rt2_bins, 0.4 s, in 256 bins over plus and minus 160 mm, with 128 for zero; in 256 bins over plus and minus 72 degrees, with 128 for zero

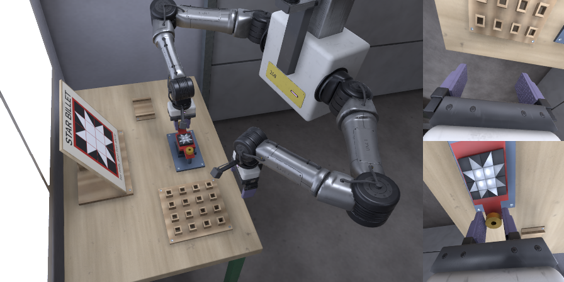R 432 -141 84, 0 0 -100, 97 -24 0, 33. L 410 226 158, 0 0 -100, -25 -97 0, 94. Camera 862 683 1034, -38 -55 -75, -86 51 7

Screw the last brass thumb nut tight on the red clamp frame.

0 128 128 128 128 128 219 166 128 128 128 128 128 128 0
